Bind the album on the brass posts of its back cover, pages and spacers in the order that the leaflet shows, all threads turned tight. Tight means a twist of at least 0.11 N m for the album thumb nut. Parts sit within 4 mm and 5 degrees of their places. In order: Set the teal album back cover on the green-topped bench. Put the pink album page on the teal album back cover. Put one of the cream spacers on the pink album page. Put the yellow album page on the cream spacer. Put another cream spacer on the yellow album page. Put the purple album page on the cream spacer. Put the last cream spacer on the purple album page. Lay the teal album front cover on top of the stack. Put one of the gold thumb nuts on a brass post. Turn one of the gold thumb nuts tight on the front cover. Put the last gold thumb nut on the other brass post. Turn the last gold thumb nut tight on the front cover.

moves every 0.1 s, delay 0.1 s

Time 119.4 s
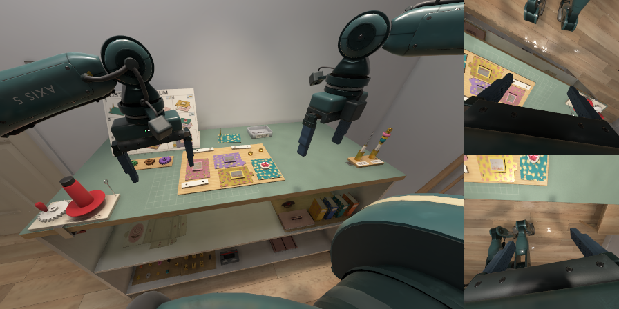C536 R556556331500600500590500544110e611498279 L463562318500600500410500456110e406526272 E474536

hold
B501499498
B503495494
B506490488
B508485482
B511481476
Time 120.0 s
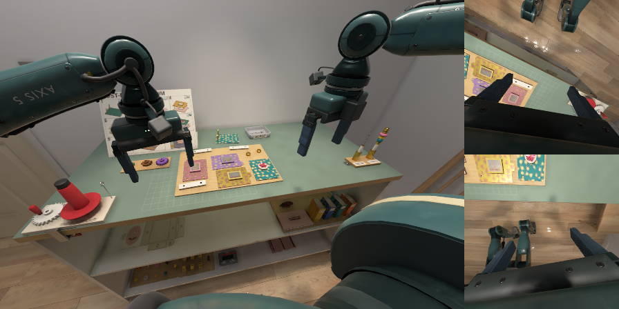C536 R556551334500600500590500543110e612494282 L463558322500600501410500457110e407522278 E474536

B514476471
B516472466
B517469461
B519466458
